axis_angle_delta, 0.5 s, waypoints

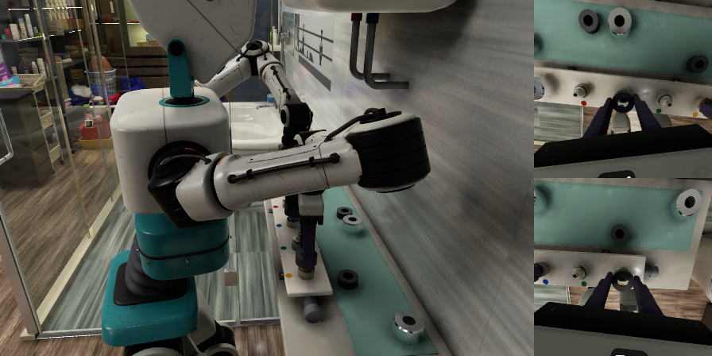R 301 -124 98, 0 1 -100, -27 -96 -1, 48. L 339 93 100, 0 1 -100, 8 -100 -1, 48. Base. Camera 40 -802 614, 22 88 -41, 97 -25 -1

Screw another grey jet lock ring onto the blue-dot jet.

right position: 0.1 0.0 -0.2; rotation: 0.03 -0.94 0.34 0.1; gripper: 3.8
left position: 0.1 0.0 -0.4; rotation: -0.36 -0.75 0.55 0.4; gripper: 3.8
base: -0.1 0.0 0.0
